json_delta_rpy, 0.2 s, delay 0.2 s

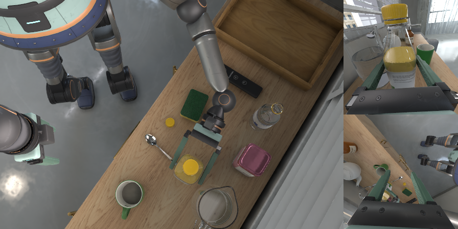R 491 39 349, -1 0 -100, -100 0 1, 59. L 598 327 125, 77 -62 -18, -63 -78 0, 80. Camera 624 279 1039, -21 4 -98, 19 98 0

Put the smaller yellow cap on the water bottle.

{"left": {"position": {"x": -24.1, "y": 19.6, "z": 0.0}}}
